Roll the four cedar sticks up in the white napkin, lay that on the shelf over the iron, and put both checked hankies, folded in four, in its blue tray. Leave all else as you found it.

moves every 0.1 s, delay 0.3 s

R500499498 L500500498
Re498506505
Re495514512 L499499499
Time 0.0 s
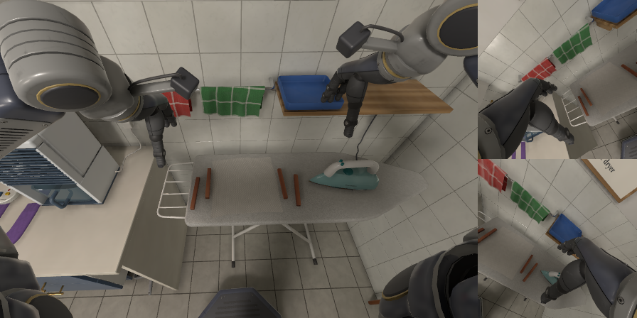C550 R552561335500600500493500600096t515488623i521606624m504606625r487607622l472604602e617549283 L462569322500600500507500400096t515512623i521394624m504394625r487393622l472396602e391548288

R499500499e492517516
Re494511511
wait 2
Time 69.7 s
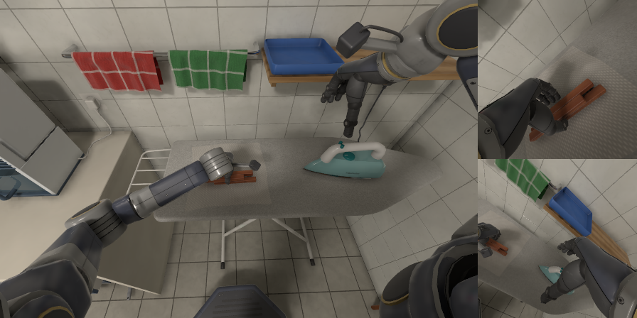C550 R552561335500600500493500600096t515488623i521606624m504606625r487607622l472604602e615555288 L490644353500600500498500400046t515484624i520423625m504423625r487422622l473420610e420605290

R487527498t500513500i500488500m500488500r500488500l501492503e503500495 L499484499
R487527498500499500500t500512500i500488500m500488500r500488500l500492503 L499487498
R487527499t500512500i500488500m500488500r500488500l500491502 L499489498
R487526499501499500500t500512500i500488500m500488500r500488500l500486501 L496491496
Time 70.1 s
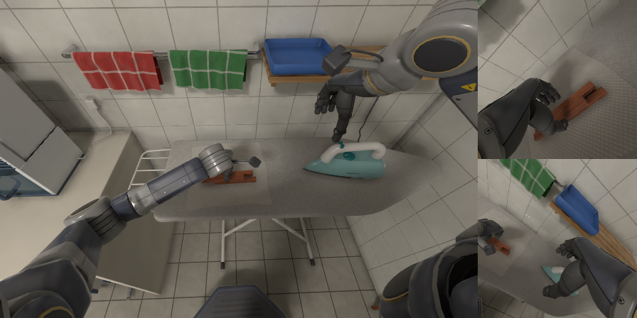C550 R549568335500600499492501600078t515501624i521592625m504594625r488594622l472596606e617552284 L490640353500600500498500400046t515484624i520423625m504423625r487422622l472420609e420604291

R488526498t500510500i500490500m500488500r500488500l500488500 L491492493
R488526498500499500500t500507500i500495500m500495500r500495500l500490499 L483493488500499500500
R488525498t500502500i500497500m500496500r500496500l500497500 L476494483e481503486
R488525498500499500500t500499500i500499500m500499500l500497500 L472495480500499500500e478504482
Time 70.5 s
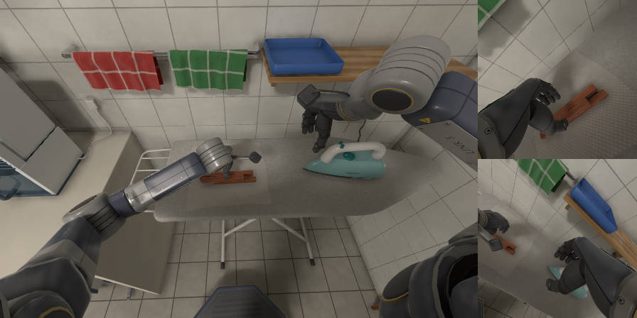C550 R544580335500600500491500600047t515516625i521577625m504579625r488579622l473583610e616556285 L489635352500600500498500400046t515484624i520423625m504423625r487422622l472420609e419602292

R488526498t500507498i500495499m500496499 L470496478e478506477
R489526498501499500500t500501500i500499500m500499500 L472497479e480506476
R490525499t500508498i500496499m500498499 L476498480499499500500e483505478
R490525499500499500500t500498501i500502501m500500501 L480499482
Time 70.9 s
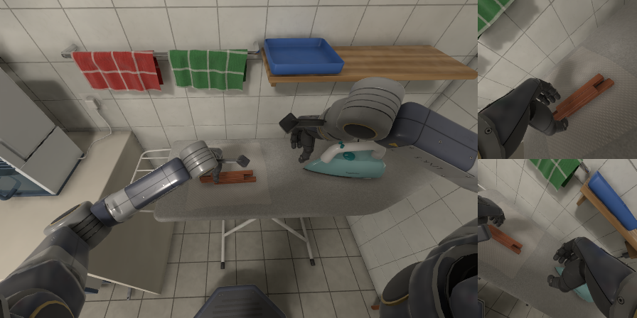C550 R539592335500600499489501599035t515521624i521571625m504572625r488571622l472574609e615561287 L480632346500600500500500400046t515484624i520423625m504423625r487422622l472420609e411604286

R490525498e494515505 L483500484
R491525498m500501500e494516504 L485503484
R491525499i500501500e496515503 L485505484
R491524499501499500500e496514502 L486505485
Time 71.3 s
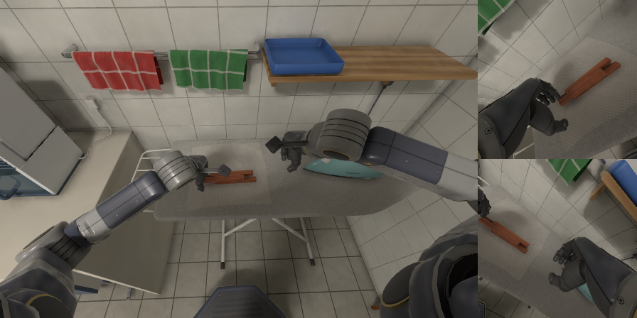C550 R534604335500600500488500599027t515527623i521568625m504570625r488571622l472573609e613567290 L469631338500600500501500400046t515484624i520423625m504423625r487422622l472420609e404607275

R491524498e494514502 L488506487
R492525499e494514502 L491507490
R492525499e494514502 L494507492
R492524499e494514502 L497507495
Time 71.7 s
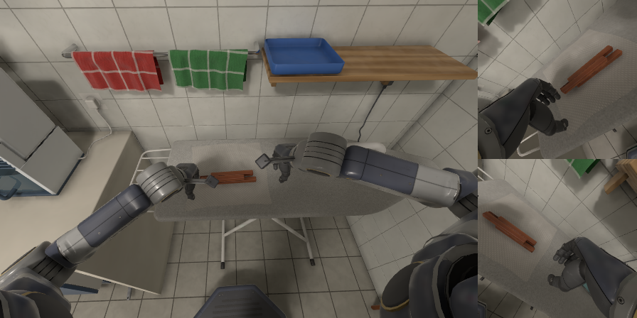C550 R530616334500600500487500599032t515523625i521570626m504571625r488571622l472573609e610574291 L462633331500600500501500400046t515484624i520423625m504423625r487422622l472420609e399609265

R492524499500499500500 L499507498
R493524499 L500508499
R493524498 L500509499
R493524498 L500509499
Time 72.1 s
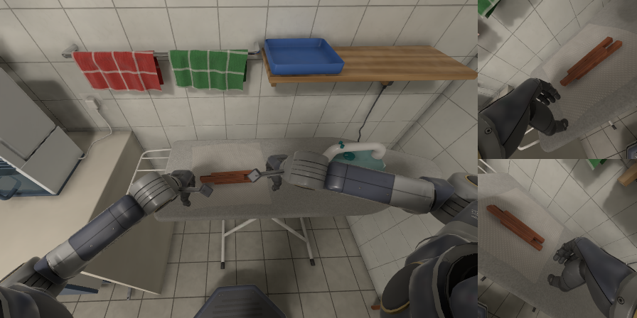C550 R526627334500600500486500599032t515523625i521570626m504571625r488571622l472573609e608580292 L460636328500600500501500400046t515484624i520423625m504423625r487422622l472420609e398610259

R493523499 L500510499
R496516499e496511498 L500507499
hold
hold
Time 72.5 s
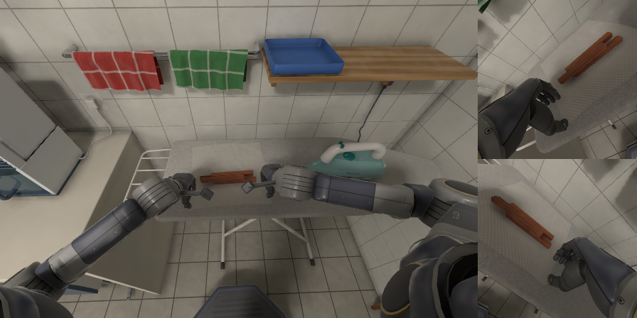C550 R523638334500600500486500599032t515523625i521570626m504571625r488571622l472573609e605585292 L460640328500600500501500400046t515484624i520423625m504423625r487422622l472420609e398611257

hold
hold
hold
R501499499 L500500500
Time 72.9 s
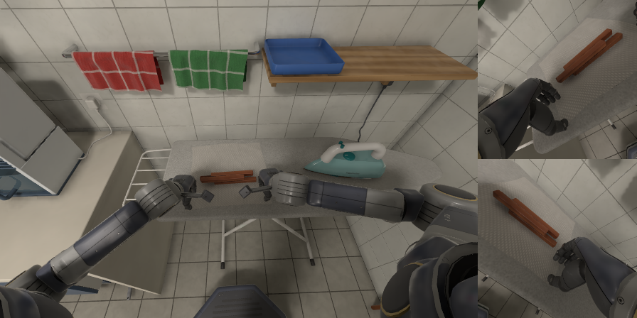C550 R522642334500600500486500599032t515523625i521570626m504571625r488571622l472573609e604588292 L460642328500600500501500400046t515484624i520423625m504423625r487422622l472420609e398612256

hold
L501499500
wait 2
R500502499 L499502499501500500500t500495500i501505500m500505500r500505500l500505500
R500504499 L499504499
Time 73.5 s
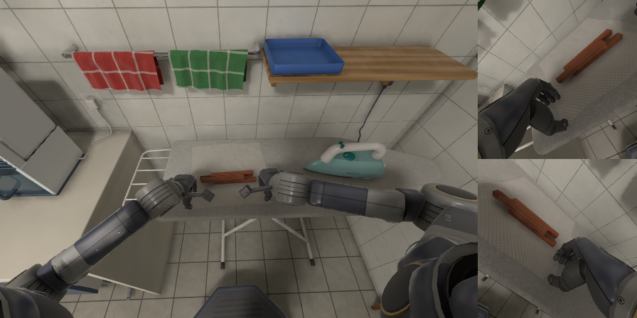C550 R522642334500600500486500599032t515523625i521570626m504571625r488571622l472573609e604588292 L460642328500600500501500400046t515484624i520423625m504423625r487422622l472420609e398612256

R500505499501500500500 L500506498501500500500i500505500m500505500r500506500l501505500
R500506499502500501500 L501507498502500500500t500496500m500503500l501504500
R500507499 L500507499t500498500m500501500
R500507499501500500500 L500507499501500500500t501493499i500504499m500502499l500501500
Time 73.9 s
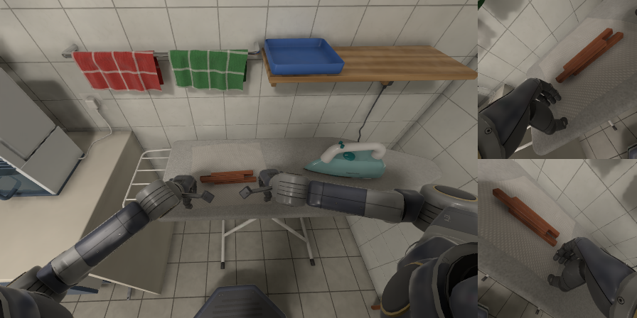C550 R522644334500600500486500599032t515523625i521570626m504571625r488571622l472573609e604588292 L460644328500600501501501400038t515480624i521428625m504427625r487427622l472424609e398612255

R500506500 L500506499501500500500t500499500i500501500m500501500
R499505499501500500500 L500505499501500500500t500495499i500503500m500502500
Lt500502501i500498501m500500501
R500500499
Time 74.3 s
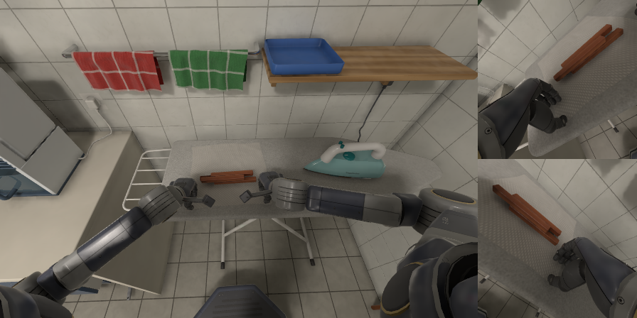C550 R522647334499600502486498599032t515523625i521570626m504571625r488571622l472573609e604590290 L460647328500600503501503400030t515475624i521431625m504430625r487429622l473427609e398613253

Lt500503501m500499500
hold
hold
R500501499 L500501499
R500502499 L500502499t499503500
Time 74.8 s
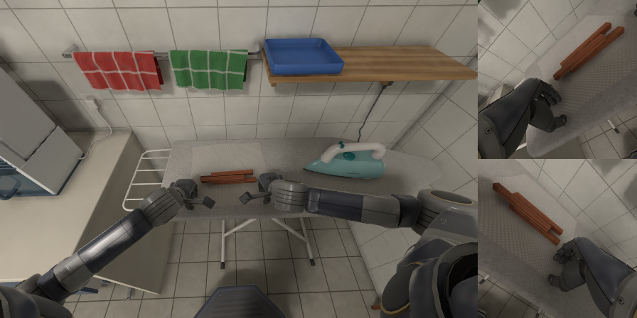C550 R522648334499600503486497599032t515523625i521570626m504571625r488571622l472573609e604591290 L460648328500600503501503400031t515476624i521430626m504430625r487429622l473427609e399613252

hold
L500502499
hold
L500502499t500504501
Rt500504500i500495500m500497501r500495500l500496500 Lt500499501i500506500m500504500r500505500l500504500
R500502501499500500500t500505500i500494500m500496501l500495500 L500502500499500500500t500497501m500505500r500506500l500505500
R500501502498500500500t500505500i500494500m500495500r500495500l500495500 L500502502498500500500t500496500i500507499m500505500r500506500l500505500
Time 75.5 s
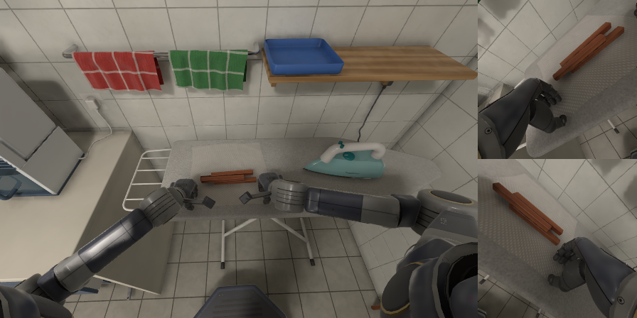C550 R522648334499600503486497599032t515523624i521570626m504571625r488571622l472573609e604591290 L460648328500600503501503400031t515476624i521430626m504430625r487429622l473427609e399613252

R500501503t500506500i500494500m500494500r500495500l500495500 L500502503t500495500i500507500m500505500r500506500l500505500
R500501503t500506500i500494500m500494500r500495500l500495500 L499502503t501493500m500505500r500506500l500505500
R500501503i500493500m500494500r500494500l500495500 L499502503500500500500i500505500m500505500r500506500l500505500
R500502503t500508499i500493499m500494499r500494500l500495500 L499502504t501491499i500507499m500505500r500506500l500505500
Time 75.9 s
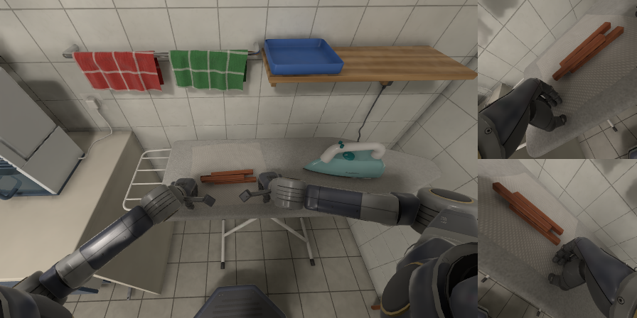C550 R522648335499600501485499599024t515526625i521564626m504566626r488565622l472567609e603590291 L460648329500600501501501400024t514475625i521437625m504435625r487436622l472432609e399613254

R500502503t500508499i500493499m500494499r500494500l500495500 L499502504t501490499i500506500m500505500r500506500l500505500
R500502503t501503499i500494500m500495500r500494500l500495500 L499502503i500505500m500505500r500506499l500505500
R500501503i500496500m500496500r500494500l500494500 L500502503t500492499i500505500m500505500r500506499l500505500
R500501503i500495499m500495500r500494500l500494500 L500502503t500492499i500506499m500505500r500506500l500505500
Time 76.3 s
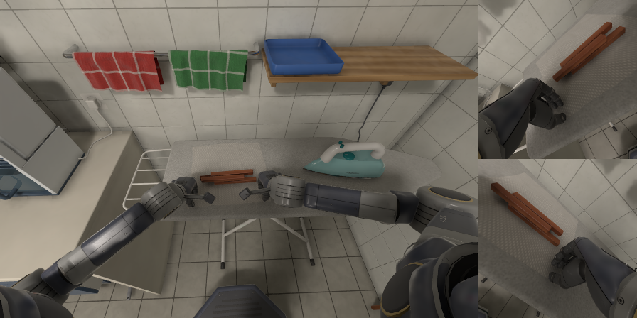C550 R522648336499600500485499599013t514529625i521556625m504558625r488558622l472561609e603590292 L460648330500600501501500400012t515470625i521444625m504441625r487443622l472439609e399613255

R499501503t500501500i500495499m500495500r500494500l501494500 L500502503i500506499m500505500r500505500l500506500
R499501502m500495500l501494500 L499502502t500493500m500506500l500506500
Rm500495500 L499502501t500493500m500505500l501505500
Rt502517496i499495498m500497498 Lt501491499
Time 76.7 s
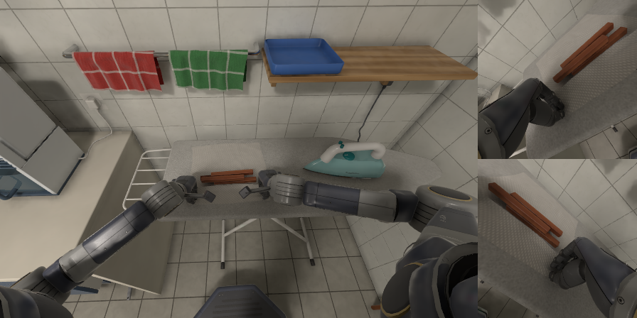C550 R522648337499600501486499599006t515530625i521549625m504552625r487551622l472554609e603590292 L460648331500600501501501400000t515463625i521450625m504447626r487451622l472445609e399613256

Rt503530489i498488494m501495496
Rt504536483i498484492m501493495 Lt502481493i499508497m501505497
R500500500 Lt504468485i498514493m501508495
Rt505527486m500493497 Lt505460478i497519490m501511493
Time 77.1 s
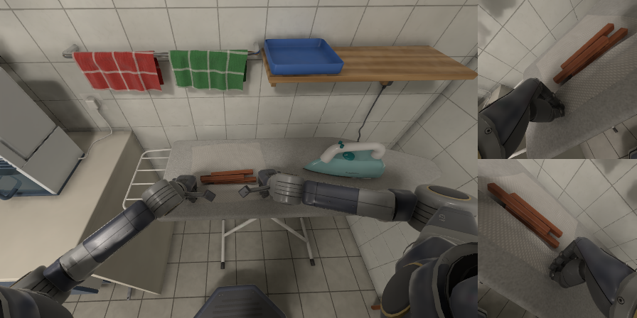C550 R521648338499600501486499599000t515537624i521546624m504547624r487548622l473549609e602590293 L460648332501600501501501400000t514462626i521452625m504452626r487453621l473451609e399613256

Ri497482491 Lt505462480
Rt505527486i497481490m500492496 Lm501511494
Rm500492496
hold
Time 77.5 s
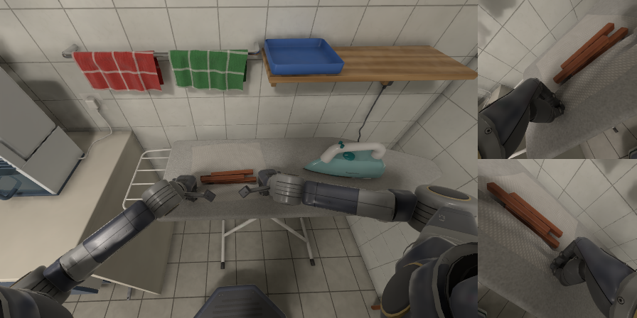C550 R522648338499600501486499599000t514542622i521547625m505547624r488547622l473549609e602590292 L460648332500600501501501400000t514458625i522453625m504452626r487453621l473451609e399613256

hold
Lt506474485
hold
R500501499
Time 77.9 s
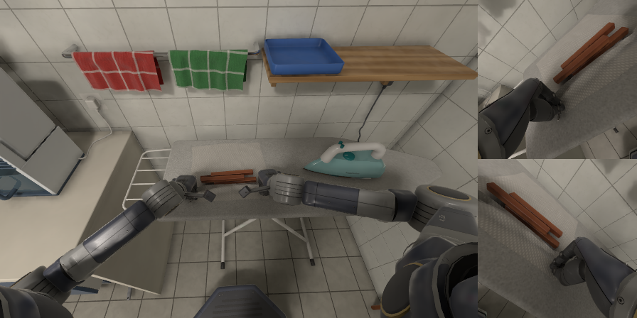C550 R522648338499600501486499599000t514542622i522547625m506546624r488547622l473549609e603590292 L460648332500600501501501400000t513449622i522454624m502453625r487453621l473451609e399613256

R500502498 L500501498
R500502496 L500501496
R501502493 L500501494
R501502492e501504496 L500501492
R500502491e500505496 L500501491
R500502491e501503497 L500501492
R501502491e501502497 L500501493
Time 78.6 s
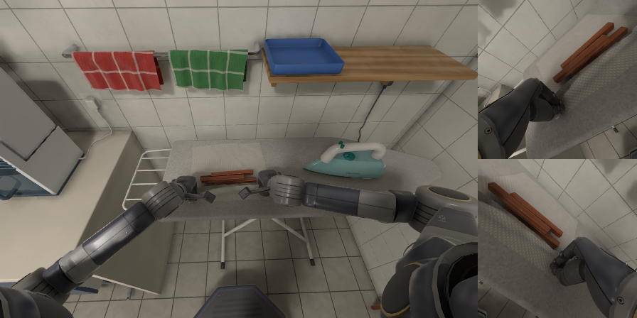C550 R522648337499600501486499599000t514542622i522547625m506546624r488547622l473549609e603590292 L460648331500600501501501400000t513449622i522454624m502453625r487453621l473451609e400613255

R501502492e501501498 L500501492
R501502492e501501498 L500501492
R501502491e501502497 L500501492
R501502491e501502497 L500501492
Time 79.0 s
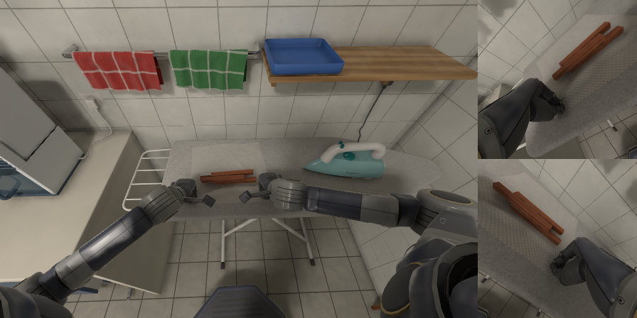C550 R522648334499600501486499599000t514542622i522547625m506546624r488547622l473549609e603591290 L460648328500600501501501400000t513449622i522454624m502453625r487453621l473451609e399613253

Re500501499
L500501497
hold
hold
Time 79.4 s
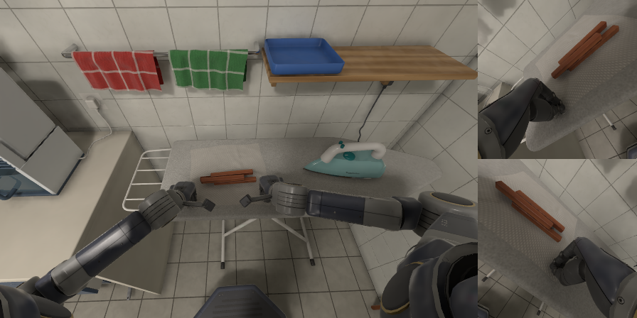C550 R522648331499600501486499599000t514543622i522547625m506546624r488547622l473549609e604591289 L460648325500600501501501400000t513449622i522454624m502453625r487453621l473451609e398613251

R500499499 L500499499
R500496500 L500496500e499497505
R500493501 L500494501
R500492501 L500493502
R500492501 L500493502
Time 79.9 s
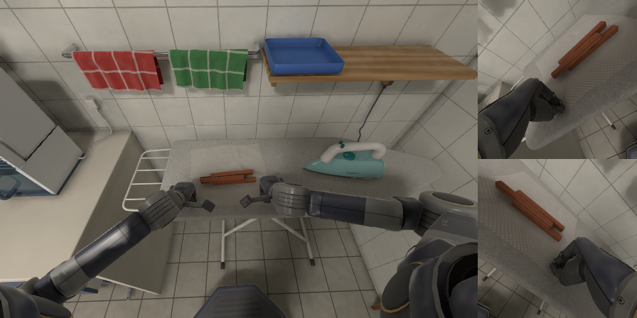C550 R522648331499600501486499599000t514543622i522547625m506546624r488547622l473549609e604591289 L460648325500600501501501400000t513449622i522454624m502453625r487453621l473451609e398613251

R500493501 L500494501
Rt504524488i498487493m498496496r500503500l500504500 L500496500
R500498500t502516493i499492496m498498498 Lt502508503i499496501m502497500r500496500l500496500
Rt501507497i500496498m498501500
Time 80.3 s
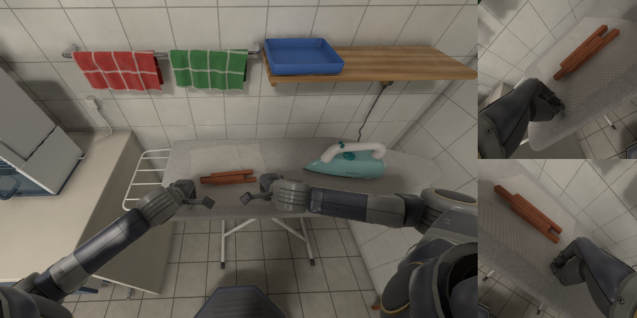C550 R522645332499600501486499599000t514543622i522547625m506546625r488547622l473549609e604589290 L460645326500600501501501400000t513448621i522454624m502453625r487453621l473451609e398612253

Rt501497500i501500500m499503501
Rt500495501i499501500 Lt502497498i500505498m500501498
Rt500496501m500502501 Lt501499498i500504499m500501499
Lt500504500i500501500m499500500
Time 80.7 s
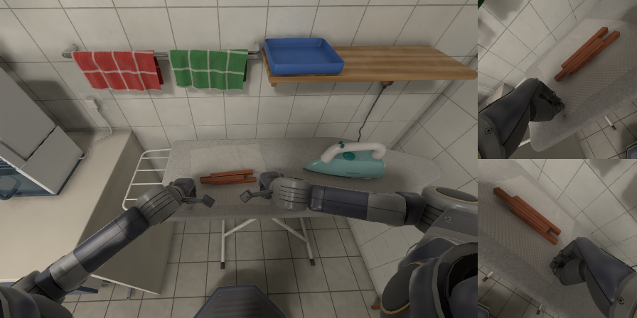C550 R522644332499600501486499599000t514544621i523549625m504548624r488550622l473552609e604589291 L460644326500600501501501400000t513450622i522450625m503451626r487450621l473448609e398612253

Rt502509497i500494498m501497499 Lt500506501m500500501
Rt503522490i499488495m501493497 Lt499506501i501499500m500499501
Rt505528485i498484492m501491495
Rt504521489i497488494m501494496 Lt499504500
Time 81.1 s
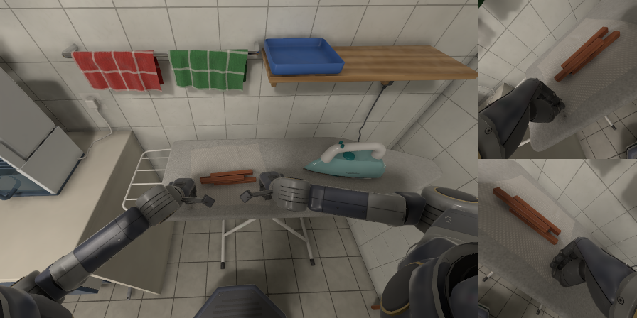C550 R522644332499600501486499599000t513539622i522550625m503551625r487550622l473553609e604589291 L460644326500600501501501400000t513450621i523450626m503450625r487449621l473447609e398612253

Rt503514492i498492496m501497497r500503500l499502500 L500500500t498506501i501496501m499496501r500498501l499498500
R499500500t502496499i500507501m499509501r499512501l499510501 L500500502t498517502i502487503m499486502r500490501l499493501
R499501501499500499500t499475504i500523504m499518501r500517500l499520501 L501500502499500500500t498529503i501476504m498477503r500479501l499482501
Rt499468505i500529503m499523502r500518500l499519500 L501501502t499528501i500478501m500482500r501483500l500482500
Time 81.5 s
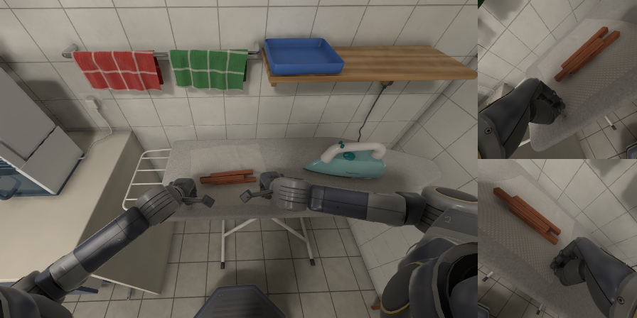C550 R522644332499600501486499599000t513547620i522547624m503549625r487550622l473553609e604589291 L460644326500600501501501400000t514451620i524451625m503451625r487449621l473447609e398612253

R500500501i500521501m501517500r501511499l501513499 L501501503t501517500i499485499m501486499r501491499l501488499
R500500501t500488501i498511499r500508499l501507499 L501500503t501507500i498492499r500493499l501492499
R500501500499500500500 L501500502499500500500t501501501i498498499l501495499
R499501500t501500501r500503500 L501500502t501499501i498501499m501499500
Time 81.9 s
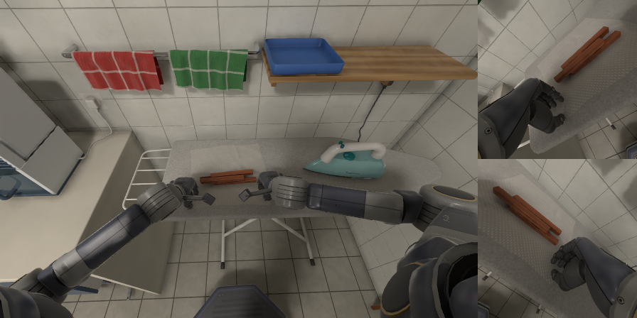C550 R522645333500600500486500599022t514529622i524565627m503567626r487567622l471570610e604589292 L460645327500600500501500400031t512476623i525429629m502432627r487432623l471431610e399613255

R499500501i499500500 L501501503t501499501l500498500
R499500501 L501501503i499501499
R500501500499500500500t501501500
R500502499t501501500i499499499e500504498 L500502500t501499501i499501499m500501499
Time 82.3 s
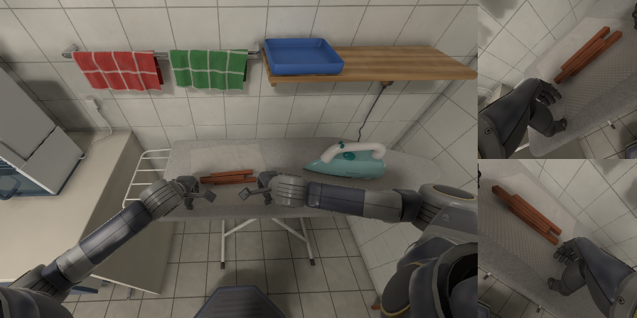C550 R522645333500600499486501599044t514517623i522576626m504575625r487575621l472577609e603588292 L461645329500600499501499400044t513483623i522424627m503425626r487425622l473424609e399613256

R500502499 L500503499
R500503499i500499500 L500503499
L500502499500500500500
R500501499
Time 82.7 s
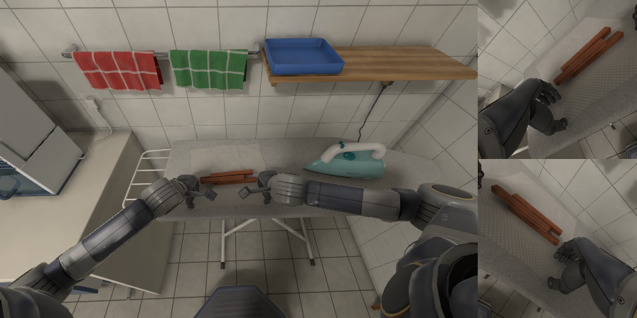C550 R522646334500600498486502599042t514518624i521575626m504575625r488575622l472577609e603589292 L461646330500600499501499400042t514482624i521425626m504425626r487425622l472422609e400613257

hold
hold
hold
R500501499 L500501499
